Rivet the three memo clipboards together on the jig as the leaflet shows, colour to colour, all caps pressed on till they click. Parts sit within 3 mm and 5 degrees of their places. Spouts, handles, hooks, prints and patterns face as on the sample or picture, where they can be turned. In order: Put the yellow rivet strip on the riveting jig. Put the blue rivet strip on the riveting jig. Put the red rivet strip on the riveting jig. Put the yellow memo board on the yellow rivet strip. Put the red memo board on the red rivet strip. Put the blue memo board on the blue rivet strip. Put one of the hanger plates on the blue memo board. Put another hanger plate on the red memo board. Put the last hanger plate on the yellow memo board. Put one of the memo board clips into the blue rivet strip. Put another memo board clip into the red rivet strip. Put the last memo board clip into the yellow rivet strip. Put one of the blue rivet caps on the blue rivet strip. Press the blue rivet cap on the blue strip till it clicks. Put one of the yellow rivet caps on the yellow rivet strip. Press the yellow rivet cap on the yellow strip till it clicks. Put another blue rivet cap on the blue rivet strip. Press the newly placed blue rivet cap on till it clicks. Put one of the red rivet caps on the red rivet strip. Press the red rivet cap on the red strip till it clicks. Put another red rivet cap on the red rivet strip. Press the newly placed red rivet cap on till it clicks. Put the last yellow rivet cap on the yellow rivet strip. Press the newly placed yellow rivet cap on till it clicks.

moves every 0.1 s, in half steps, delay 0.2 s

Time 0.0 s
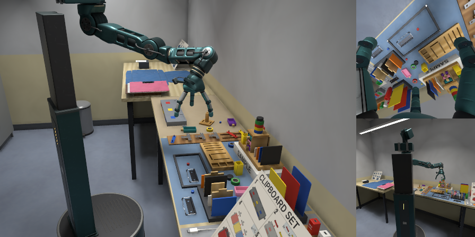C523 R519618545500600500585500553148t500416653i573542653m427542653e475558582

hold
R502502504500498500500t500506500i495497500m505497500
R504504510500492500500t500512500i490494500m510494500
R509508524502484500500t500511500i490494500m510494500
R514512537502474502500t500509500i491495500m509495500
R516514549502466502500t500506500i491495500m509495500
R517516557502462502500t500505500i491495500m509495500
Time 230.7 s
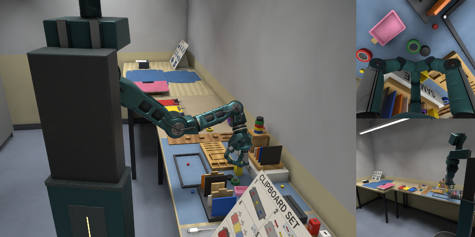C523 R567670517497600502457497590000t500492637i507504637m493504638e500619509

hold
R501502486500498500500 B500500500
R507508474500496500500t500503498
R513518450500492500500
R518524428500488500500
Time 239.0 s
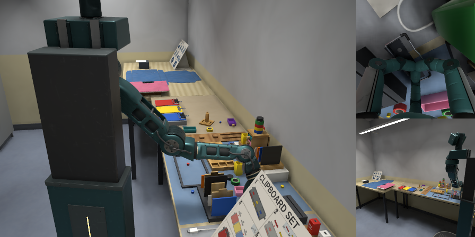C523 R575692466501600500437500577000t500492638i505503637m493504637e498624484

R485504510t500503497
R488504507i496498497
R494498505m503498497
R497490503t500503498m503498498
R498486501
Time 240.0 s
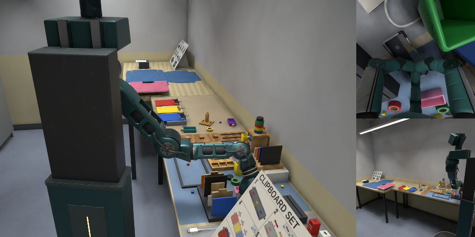C523 R572690468500600500437500577000t500491637i506503637m493504637e495627485

R503492500t500495499i505503499m495503499
R512484498t500488501i512507500m489506500
R523476496t500487501i513508500m488507500
R529476494t500491500m492505501
R528482490t500497499
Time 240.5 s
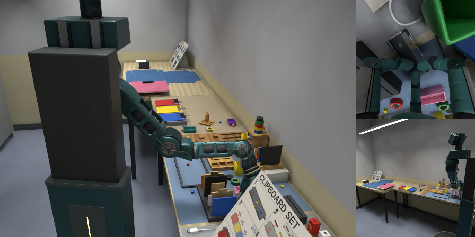C523 R574687468500600500437500577020t500481637i515509636m484509636e497625485

R521488491i501501500
hold
hold
Rm501500500
Rt500501500i499499500
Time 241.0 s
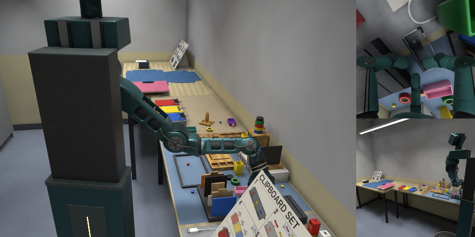C523 R579684466500600500437500577028t500478636i519511636m481511636e502621484

R500506500500502500500
R502516499
R502526496500502500500
R502534496500502500500
R503530497
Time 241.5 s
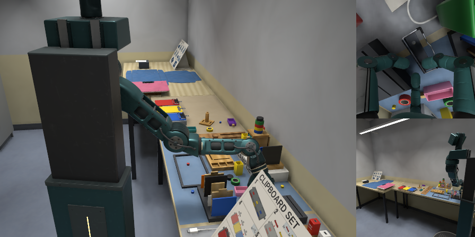C523 R579687466500600500438500578026t500479636i518511636m481511636e502620484

R502522499
R500512500
hold
hold
hold
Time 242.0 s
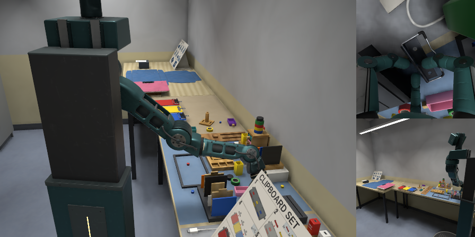C523 R579692466500600500438500578026t500479636i518511636m481511636e504618484

Rt500504500i496498500m504498500
hold
Rt500504500i496498500m504498500
Rt500504500i496498500m504498500
Rt500504500i496498500m504498500
Rt500504500i496498500m504498500
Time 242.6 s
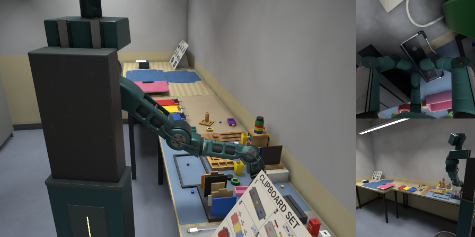C523 R579692466500600500438500578015t500485636i513508636m486508637e504618484

Rt500504500i496497500m504497500
Rt500504500i500500499m505497500
Rt500505500
Rt500505500i500500499m505497499
Rt500505500m505497500
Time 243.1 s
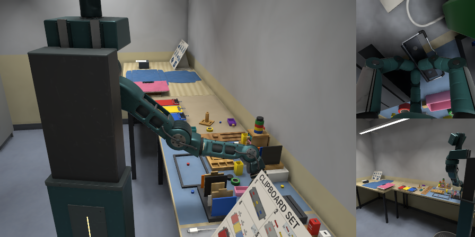C523 R579692466500600500438500578007t500490637i513508637m491505637e504618484

Rt500500499m501499499
Rt500502498i496497497m503498497
Rt500504496i493496495m506497494
Rt500505496i492495494m507496494
hold
Rt500503498i495497497m505497496
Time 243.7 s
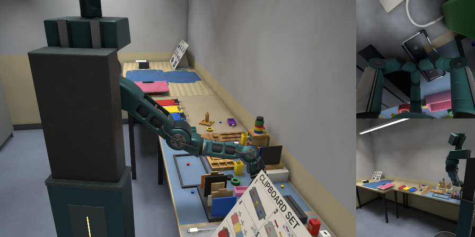C523 R579692466500600500438500578005t500492636i513508636m493504637e504618484

Ri494497497
Rt500504497
hold
Rt500503498i495497497
R500496500
R500492500
R499480506
R499468511
R495458525500502500500
R492454543501504502500
